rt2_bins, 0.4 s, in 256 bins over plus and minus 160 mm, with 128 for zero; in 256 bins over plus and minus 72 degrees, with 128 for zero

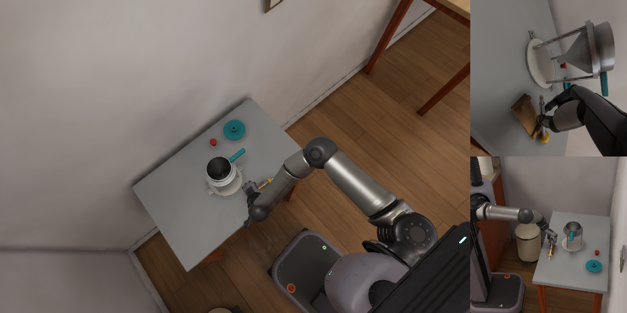R 479 -45 45, -5 -37 -93, 99 -14 0, 0, tips 13 30 105, 14 47 106, 6 37 57, -9 34 51. Base. Camera 282 100 1113, 31 -17 -93, -72 -69 -11

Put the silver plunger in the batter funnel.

0 124 101 157 174 121 127 255 128 128 128 128 128 128 128 128 128 128 129 127 128 128 128
